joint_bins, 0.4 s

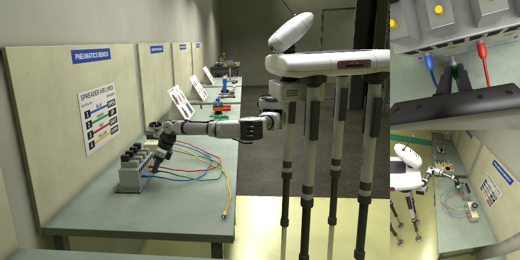R joints -68 97 93 105 -83 -63 -31, 813 117 870, 43 -7 -90, -16 -99 0, 15. Torso joints 575. Base. Camera 622 1487 1420, 0 -97 -26, -100 2 -5

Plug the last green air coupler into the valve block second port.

132 127 128 125 131 129 126 1 128 128 128 128
